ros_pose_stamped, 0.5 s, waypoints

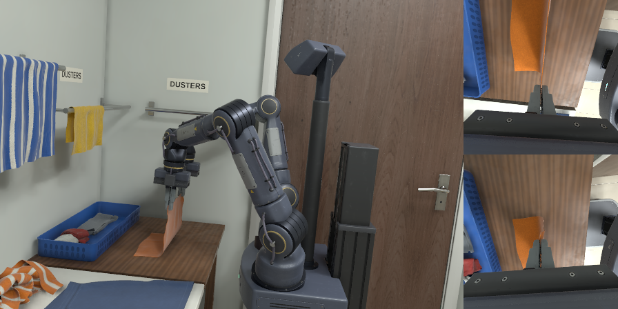R 431 -200 176, 5 -1 -100, -100 0 -5, 2. L 430 6 176, 6 0 -100, -100 0 -6, 2. Base. Camera 131 1373 552, 8 -99 -13, -99 -9 8
right_pose: {position: {x: 0.4308, y: -0.2003, z: 0.1759}, orientation: {x: -0.707, y: 0.707, z: -0.021, w: 0.015}}
right_gripper: {position: 0.0017}
left_pose: {position: {x: 0.4300, y: 0.0057, z: 0.1762}, orientation: {x: -0.707, y: 0.706, z: -0.018, w: 0.021}}
left_gripper: {position: 0.0019}
base: {forward: 0.0000, left: 0.0000, turn_left: 0.000}

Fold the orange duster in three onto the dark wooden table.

right_pose: {position: {x: 0.4650, y: -0.1995, z: 0.1591}, orientation: {x: -0.707, y: 0.707, z: 0.002, w: -0.003}}
right_gripper: {position: 0.0003}
left_pose: {position: {x: 0.4648, y: 0.0058, z: 0.1591}, orientation: {x: -0.708, y: 0.707, z: 0.001, w: 0.001}}
left_gripper: {position: 0.0001}
base: {forward: -0.0001, left: -0.0001, turn_left: 0.000}
